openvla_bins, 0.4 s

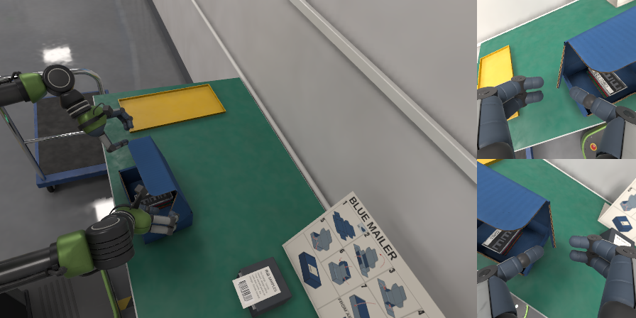R -190 144 780, 47 5 88, 84 28 -46, 35, tips 0 -27 130, 12 25 130, -12 26 130. L -336 -73 926, 63 31 71, -1 92 -39, 35, tips 0 27 130, 12 -26 131, -12 -26 131. Base. Camera 913, 16 -62 -76

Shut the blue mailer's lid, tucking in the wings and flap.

137 128 154 127 129 127 39 128 132 128 128 124 128 128 124 128 146 140 146 130 129 130 39 128 124 128 128 132 128 128 131 128 128 128 128
